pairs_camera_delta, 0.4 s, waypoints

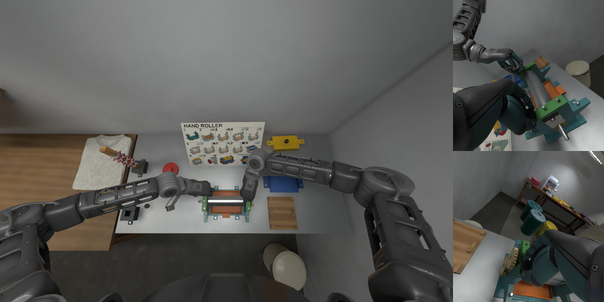R 106 202 730, 1 37 93, -29 89 -35, 16, tips 14 30 124, 23 62 126, 5 61 124, -10 41 57. L -106 202 732, 0 35 94, -100 3 -1, 15, tips 15 -31 124, 24 -62 125, 5 -61 125, -10 -41 57. Base. Head 0 69. Camera 1722, 0 -36 -93

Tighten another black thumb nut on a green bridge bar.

R: position x=-1 y=+3 z=+0 rotation rx=+0.2 ry=+16.7 rz=+43.1 grip=-15 thumb thumb_x=+4 thumb_y=+30 thumb_z=-13 index index_x=-3 index_y=-17 index_z=-6 middle middle_x=+0 middle_y=-11 middle_z=-5 ring ring_x=+0 ring_y=+0 ring_z=-1 | L: position x=+1 y=+0 z=+0 rotation rx=-0.4 ry=+14.8 rz=+38.0 grip=-15 thumb thumb_x=+3 thumb_y=-29 thumb_z=-12 index index_x=-3 index_y=+14 index_z=-5 middle middle_x=+0 middle_y=+13 middle_z=-6 ring ring_x=+0 ring_y=+0 ring_z=-1 | base forward=+0 left=+0 turn_left=+0.0
